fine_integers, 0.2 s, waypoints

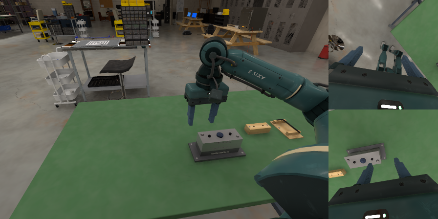R 376 -345 1054, 1 1 -100, 34 94 1, 60. L 386 285 1198, -1 0 -100, 20 -98 0, 110. Base. Head -31 34. Camera 105 -45 1355, 71 -43 -56, -52 -86 0
37580,-34518,105373,5473,30900,161,5980,38564,28536,119819,31230,3188,-157,11000,0,0,0,-5427,5964

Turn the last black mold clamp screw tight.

37688,-33768,105873,5475,30934,201,5981,38508,28513,119838,31227,3187,-155,11000,-1,11,0,-5436,5961
